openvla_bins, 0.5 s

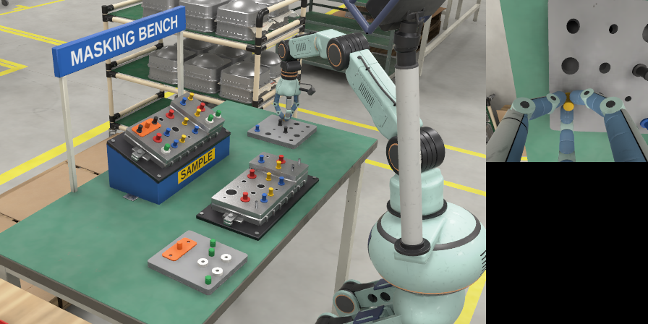R 159 -169 2295, -4 89 46, -84 22 -50, 8, tips 0 -10 146, 11 7 146, -11 6 146. Base. Camera 949, 4 -88 -46

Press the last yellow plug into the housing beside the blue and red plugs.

125 91 82 128 126 127 0 128 129 128 126 127 127 130 127 127 128 128 128
